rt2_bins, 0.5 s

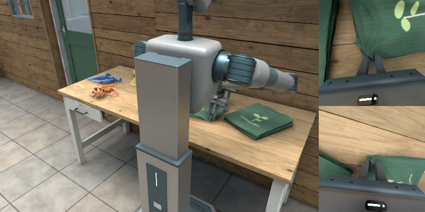R 422 17 820, -1 17 -99, -7 98 17, 21. L 648 31 821, 0 12 -99, -7 99 12, 20. Base. Camera -863 -551 1648, 70 53 -47, 59 -81 -3

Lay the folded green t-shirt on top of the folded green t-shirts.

0 128 132 128 133 129 128 239 128 132 129 140 129 128 241 128 128 128
